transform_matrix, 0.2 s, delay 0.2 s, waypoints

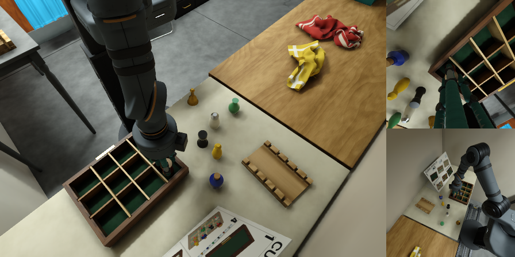R 509 -129 61, 0 0 -100, 14 -99 0, 34. Base. Camera 780 -206 672, -45 30 -84, 59 80 -3
matrix: 0.990 0.144 0.001 0.509 0.144 -0.990 -0.003 -0.129 0.001 0.003 -1.000 0.061; gripper: 0.034
base: 0.000 0.000 0.000

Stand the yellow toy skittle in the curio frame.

matrix: 0.990 0.143 -0.005 0.509 0.143 -0.990 -0.005 -0.129 -0.006 0.004 -1.000 0.060; gripper: 0.048
base: 0.000 0.000 0.001
